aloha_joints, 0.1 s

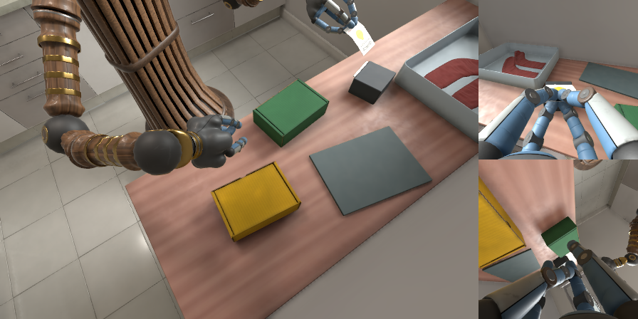R joints 63 55 -61 96 96 -102 -62, 655 -310 995, -2 67 -74, -2 74 67, 0, tips 0 26 161, 32 5 190, -1 35 190, -32 3 190. L joints 87 23 -88 129 14 -55 148, 742 287 997, 95 -11 -31, 14 -73 67, 2, tips 0 11 178, 11 0 179, 0 -11 179, -11 0 178. Torso joints 303. Base. Camera 925 -576 1575, -32 34 -89, 82 57 -8
[1.519, 0.408, -1.541, 2.258, 0.248, -0.967, 2.576, 0.01, 0.000, 0.011, 0.178, 0.011, 0.000, 0.179, 0.000, -0.011, 0.179, -0.011, 0.000, 0.178, 1.104, 0.960, -1.066, 1.682, 1.667, -1.777, -1.085, 0.00, 0.000, 0.026, 0.161, 0.032, 0.005, 0.190, -0.001, 0.035, 0.190, -0.032, 0.003, 0.190, 0.303, 0.000, 0.000, 0.000]

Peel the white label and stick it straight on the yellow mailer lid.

[1.475, 0.380, -1.544, 2.266, 0.209, -0.984, 2.580, 0.00, 0.000, 0.004, 0.174, -0.001, -0.001, 0.172, -0.001, -0.002, 0.174, -0.003, 0.000, 0.173, 1.123, 0.964, -1.053, 1.656, 1.639, -1.763, -1.089, 0.00, 0.000, 0.026, 0.161, 0.032, 0.006, 0.190, -0.001, 0.032, 0.189, -0.032, 0.003, 0.190, 0.303, 0.000, 0.000, 0.000]
